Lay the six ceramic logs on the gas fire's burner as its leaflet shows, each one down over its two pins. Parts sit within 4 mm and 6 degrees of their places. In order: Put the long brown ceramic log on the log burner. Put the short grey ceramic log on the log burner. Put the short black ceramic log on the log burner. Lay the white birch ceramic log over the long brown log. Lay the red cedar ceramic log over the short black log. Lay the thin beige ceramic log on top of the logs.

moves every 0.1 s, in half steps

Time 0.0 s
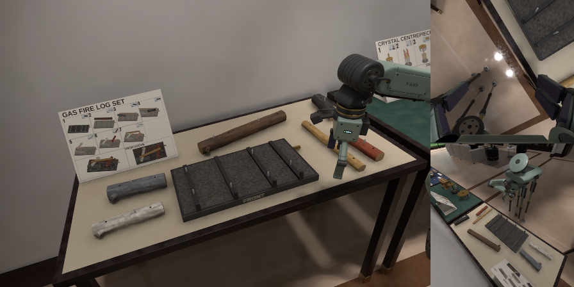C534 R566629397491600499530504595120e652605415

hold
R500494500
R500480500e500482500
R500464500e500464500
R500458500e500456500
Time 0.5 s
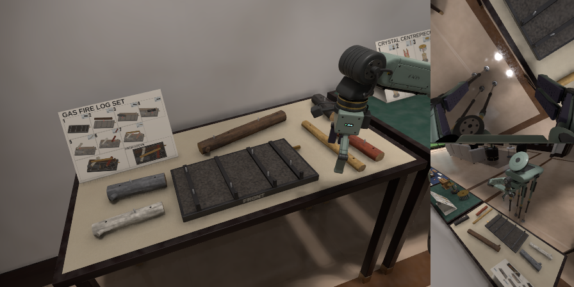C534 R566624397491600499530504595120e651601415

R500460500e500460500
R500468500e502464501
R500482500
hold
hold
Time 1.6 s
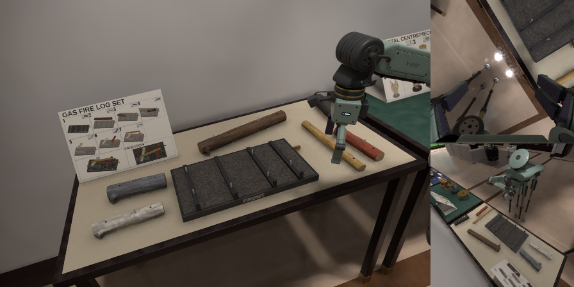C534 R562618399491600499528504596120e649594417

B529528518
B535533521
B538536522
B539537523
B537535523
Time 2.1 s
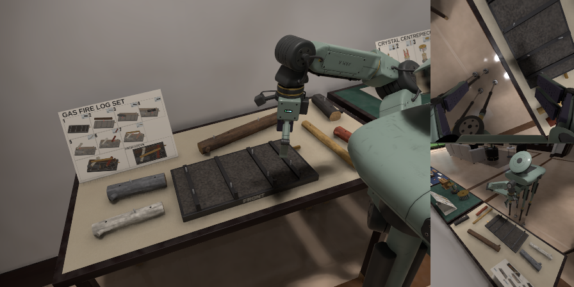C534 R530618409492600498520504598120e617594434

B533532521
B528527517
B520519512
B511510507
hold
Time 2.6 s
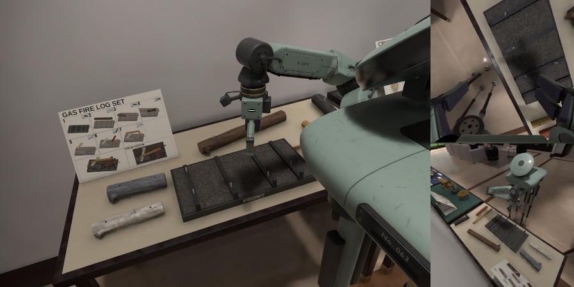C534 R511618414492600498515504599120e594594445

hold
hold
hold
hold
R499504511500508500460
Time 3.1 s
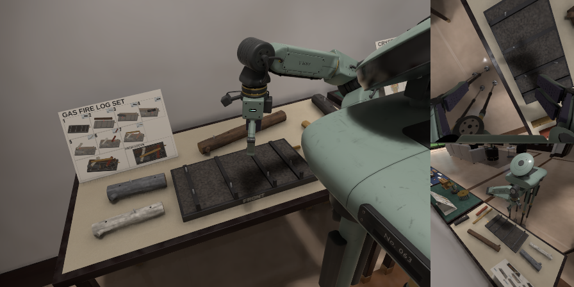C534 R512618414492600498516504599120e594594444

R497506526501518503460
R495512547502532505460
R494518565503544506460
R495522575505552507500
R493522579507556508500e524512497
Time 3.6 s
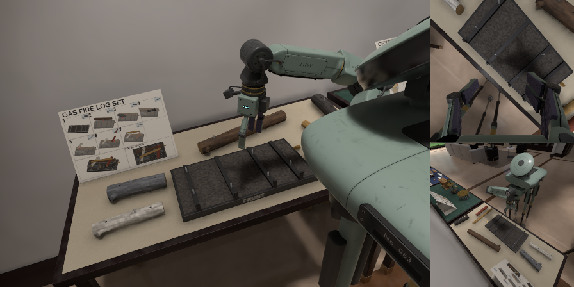C534 R510623430487599504551503586086e601594442

R492522580507556508500e511520508
R492522580508554507500e509508500
R494522581509556505500e503508504
R493520579509556505500e494512511
R492522580511556506500e491500504
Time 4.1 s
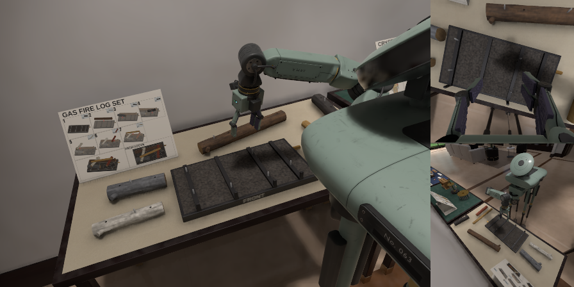C534 R509629452488598518587502548076e602598444

R492522580511556504500e486504508
R492522580511556501500e475510516
R493522579511554501500e472500510
R493522579511554501500e471488502
R495520579512556500500e461500513
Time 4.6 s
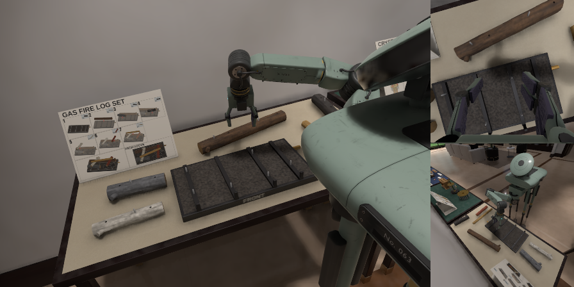C534 R507635474499595530600501498076e596598446

R493520579513554498500e451516523
R492524580511556497500
R493524579509556496500
R494520577509556496500
R493520576510554494500
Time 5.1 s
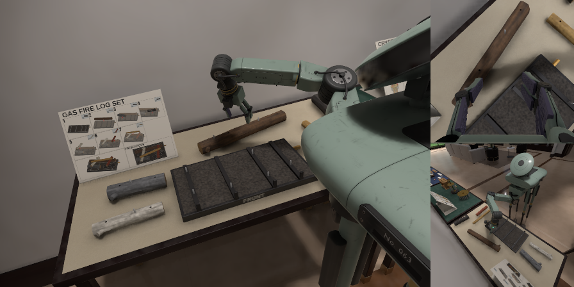C534 R506641496520592532585500447076e581600450

R493522579510554494500
R493522576508554493500
R494520574508554493500
R492518569508550493500
R492516560506540494500
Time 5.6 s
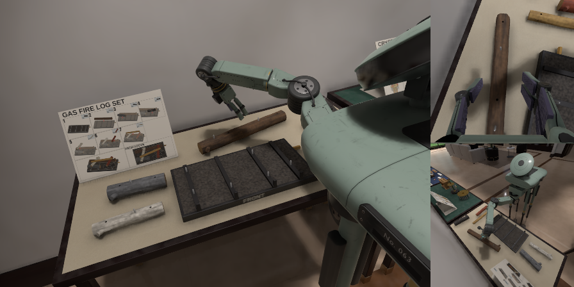C534 R504647516540589522550499413076e556606452

R494512540503528495500
R496508523504518497500
R499502511504508497500
hold
hold
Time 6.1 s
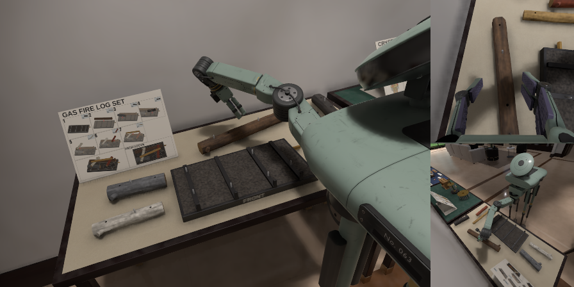C534 R504648520544588519539500408076e544610451

hold
R505516498500494500500
R511532497500490500500
R516548495500488500500
R514558496499488502500
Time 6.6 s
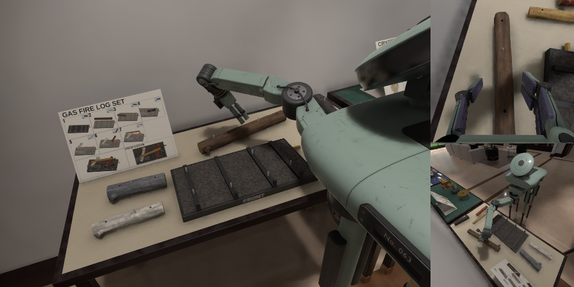C534 R506656520543587523546500411076e552611454

R508564498
R504568497500498500500
R500570500
R500564500
R500546500
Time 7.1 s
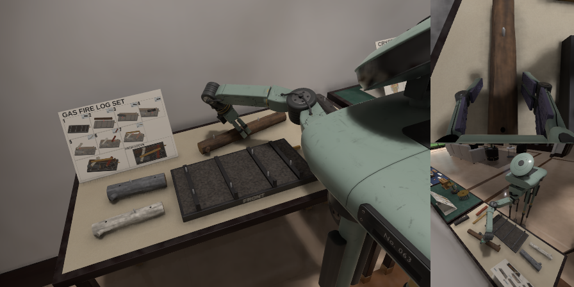C534 R507674519543587523548500412076e557618457

R500528500
R500512500
hold
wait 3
R500500500500500500464
hold
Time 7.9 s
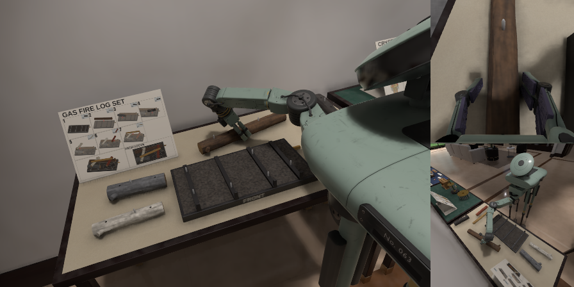C534 R507676519542587523548500412076e558620457

hold
hold
hold
hold
hold
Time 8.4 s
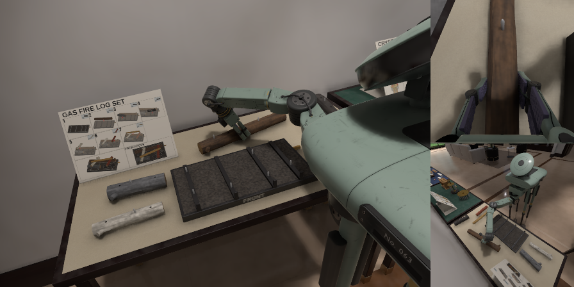C534 R507676519543587523548500412054e558620457

hold
hold
hold
R499498502
R499490502
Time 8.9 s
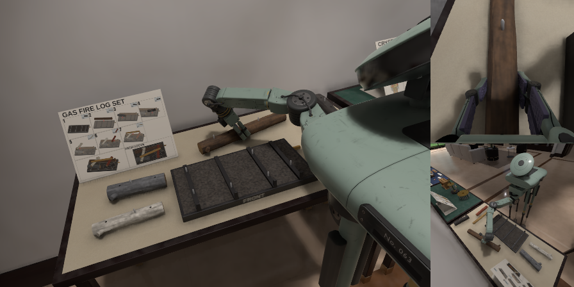C534 R507676519543587523548500412053e558620457

R499480502
R499458502
R500438500
R501438498503500499500
R497448496
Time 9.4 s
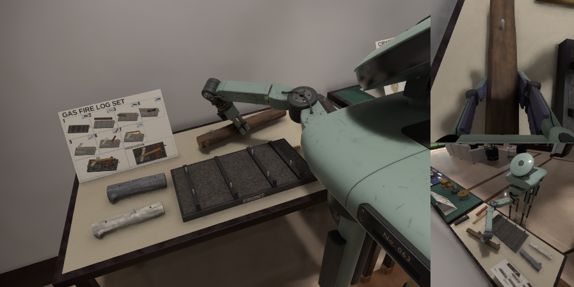C534 R507668520541588523548500412053e558616456

R496468498
hold
R501490498
hold
hold
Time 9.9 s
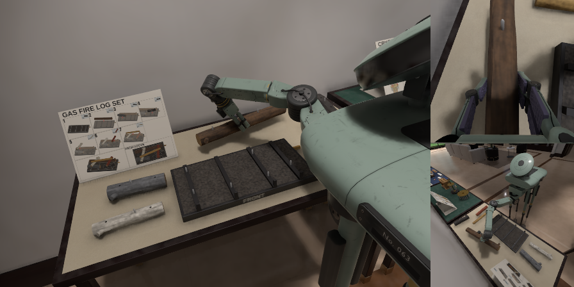C534 R507665520542588523548500412053e557614456

hold
R500488496
R500486496
hold
hold
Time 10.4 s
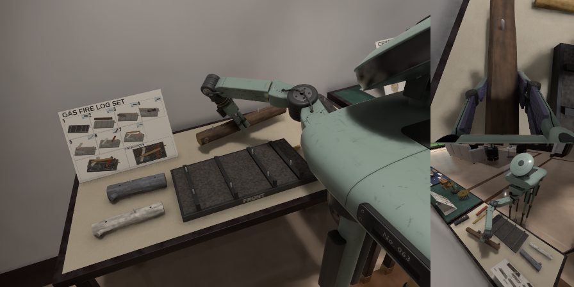C534 R507665519542588523548500412053e558614456

R499490497502500496500
hold
R499488497501498498500
R499482497500492500500
R500476496501484498500
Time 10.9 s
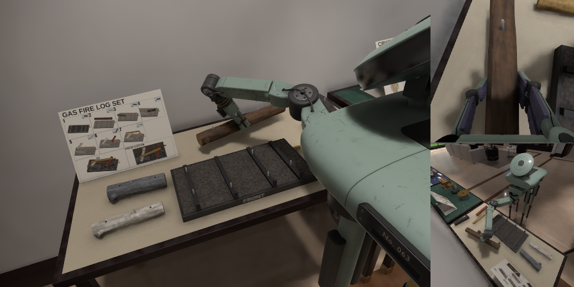C534 R507664519541588525552500415053e558614456

R501468494501476498500
R502464492501470498500
R503462490501466498500
R504462484501466498500
R506464481501466498500
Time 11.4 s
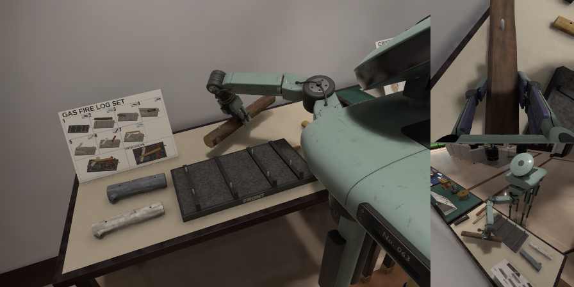C534 R508657517531588537577500436053e569607454

R510470478501466498500
R511474476501466498500
R510476474500466500500e555504496
R508478473500466500500e556514499
R511482472499466497500e555504491
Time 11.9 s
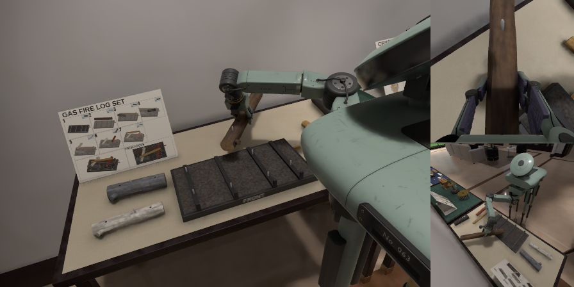C534 R511653511516588546595500468053e585606453

R511484472501466498500
R510486469501468498500e553522495
R510488469501468498500e551532498
R509488471500466500500e550520491
R509486471500466500500e549510486
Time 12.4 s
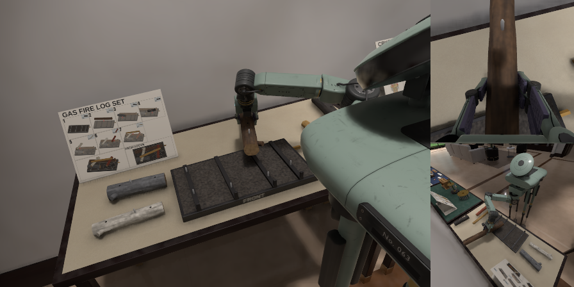C534 R514652503499588548600499504053e600612451

R508488468500466500500e544510486
R506488469501466498500e542510486
R504488468501466498500e537510486
R500488466500466500500e535512487
R500486466500466500500e534516489
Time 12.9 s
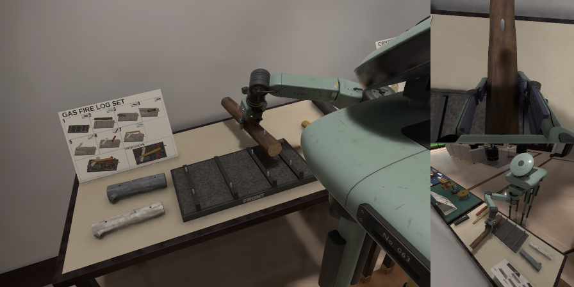C534 R515651495482588544592499539053e611616448

R498486467502466501500e528516490
R498488467503466499500e528504486
R495488468502466501500e524500486
R492486468500466500500e521508491
R491486467500466500500e516514495
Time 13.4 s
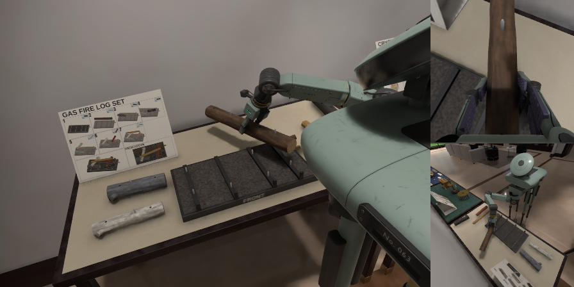C534 R513651487468588534572499569053e617620445

R488488468502466501500e513518498
R487488470502464501500e509520500
R486488472502466501500e504516502
R484486471502466501500e503518504
R484488471501466503500e496522507
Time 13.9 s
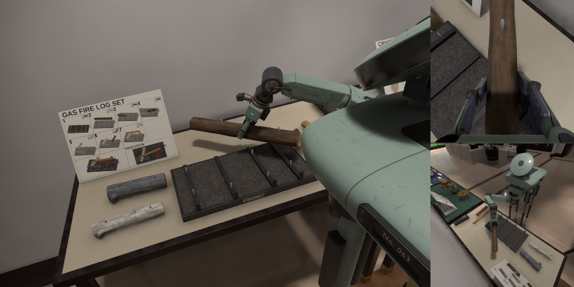C534 R509650479458588521543499591053e618626446

R483488473499466502500e493516508
R484490475502468501500e493516508
R485492473502466501500e493518508
R484494471501464503500e491520509
R485494473499466502500e488518509
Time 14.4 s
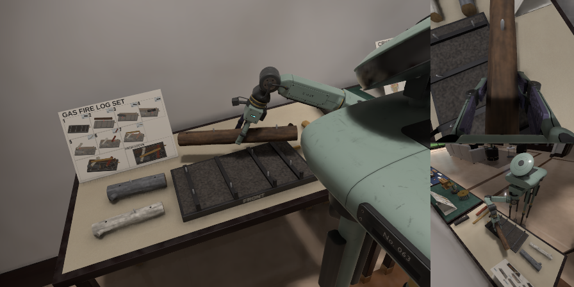C534 R504650472453588504507499600053e614631449

R485498473499466502500e485518510
R487502474501466503500e486518508
R490506481501468503500e486520508
R495508488501474503500e490520506
R498510492500482504500e494516503
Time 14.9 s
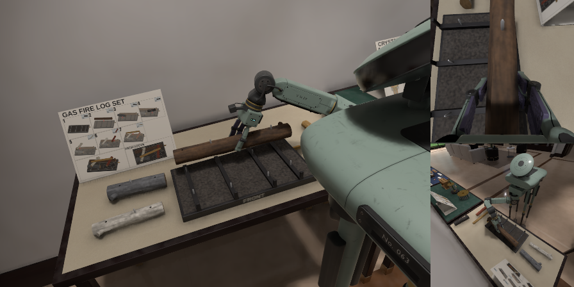C534 R501654467454588489476499597053e609637452

R500512496499492502500
R501506498499498502500
R503498499499498502500
hold
hold
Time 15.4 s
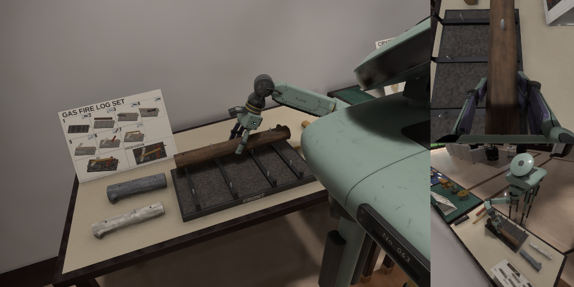C534 R501657466454588487473500596053e609639453

hold
R499496502501498503500
R497502505500498504500
R498504504
R501502503
R502504501
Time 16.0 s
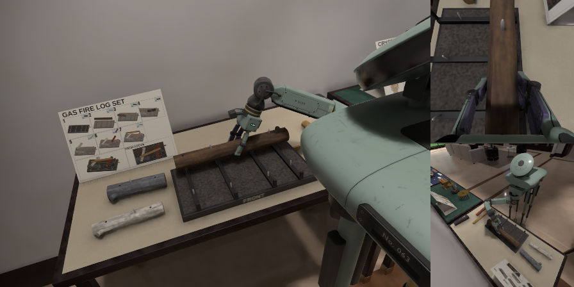C534 R500660467453587487472500596053e608641453

R503508499
R503510499
R503510499
R503512499
R503510499
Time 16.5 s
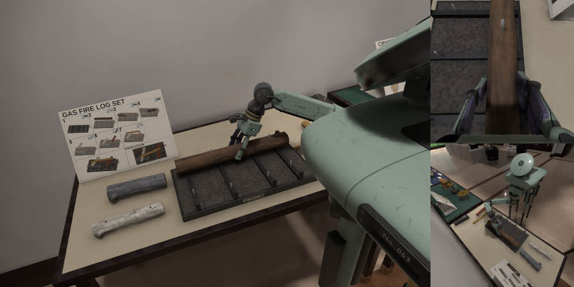C534 R500665467453587487472500596053e609645452

R503502499
hold
hold
R501502498500498500523
hold
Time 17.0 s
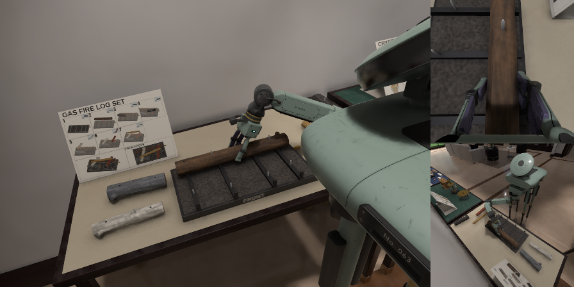C534 R500666467453587487472499596057e609645452

R501502498500500500500
hold
hold
hold
R500494500
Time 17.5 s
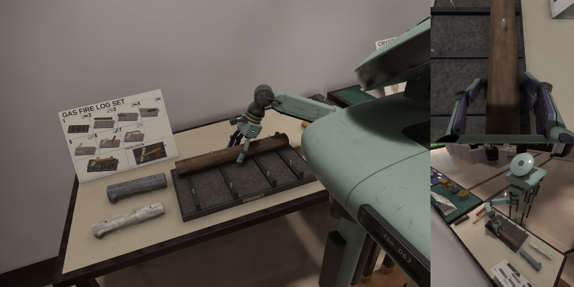C534 R500666467453587487472499596076e610645452

R500480500
R500458500
R496432500
R473428492
R439448482
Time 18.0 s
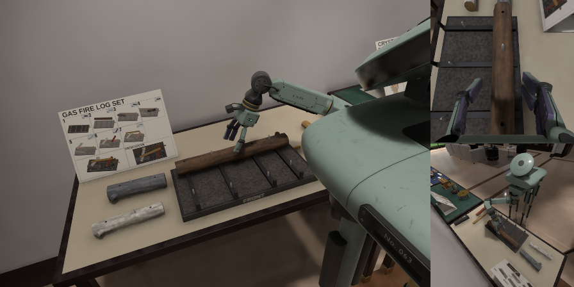C534 R496652466453587487472499596076e606637454

R411470476500502500500
R403486474
R401492473
R401496473
R401500473500502500500
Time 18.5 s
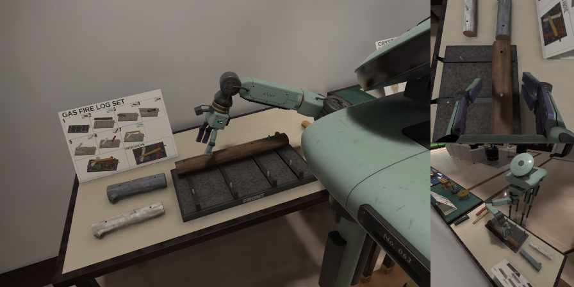C534 R469649459454588487473500596076e584629459

R400502475
R400500475501502503500
R398500474501504503500
R401502473
R403502474
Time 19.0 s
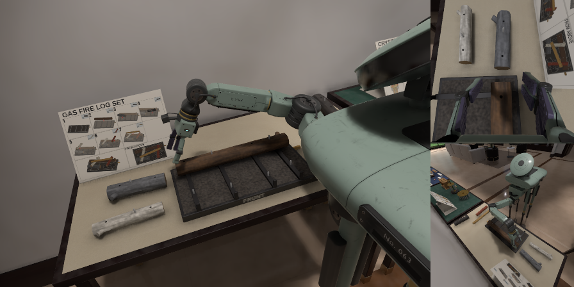C534 R442649451453588488474500597076e558624458

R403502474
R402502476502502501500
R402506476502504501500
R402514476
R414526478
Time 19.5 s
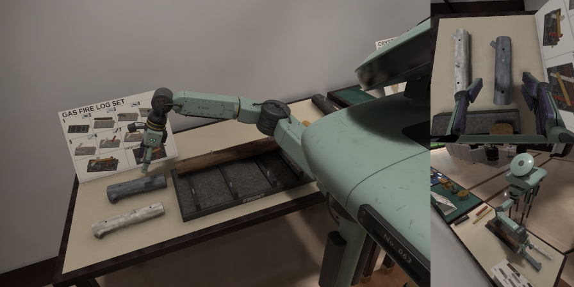C534 R415651444454588488476500597076e532622450

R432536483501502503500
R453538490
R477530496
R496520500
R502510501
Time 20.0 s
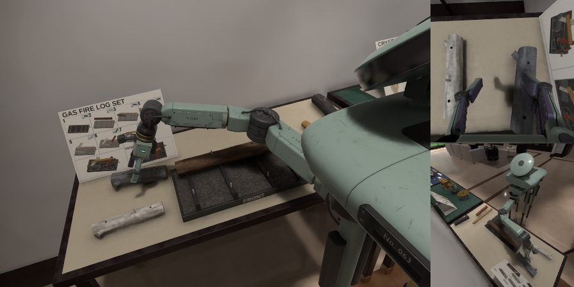C534 R407658442453587489476500597076e523625446

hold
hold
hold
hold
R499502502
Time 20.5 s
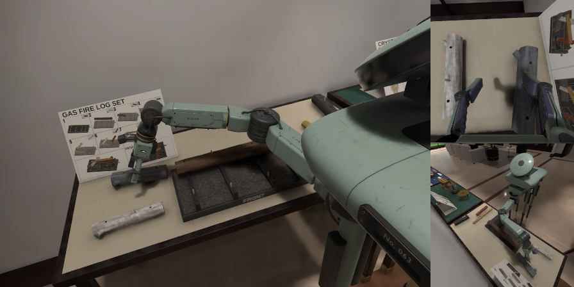C534 R407658442452587489477500597076e524625446

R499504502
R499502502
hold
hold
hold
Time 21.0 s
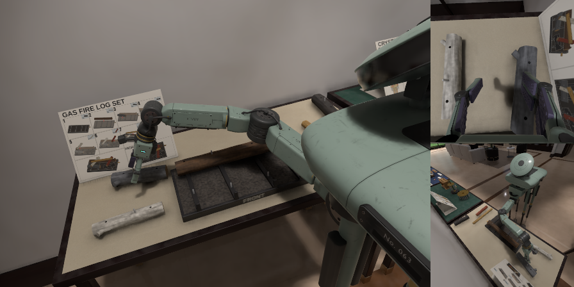C534 R406659442452587489477500597076e524626446

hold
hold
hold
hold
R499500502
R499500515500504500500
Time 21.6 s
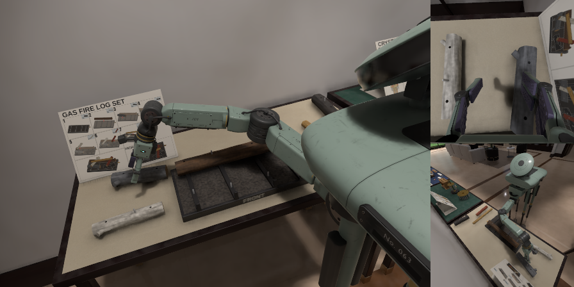C534 R406659443452587489477500597076e523626446

R498500533500510500500
R496498553500514500500
R494496565500516500500
R495498554500514500500
R497498535500510500500
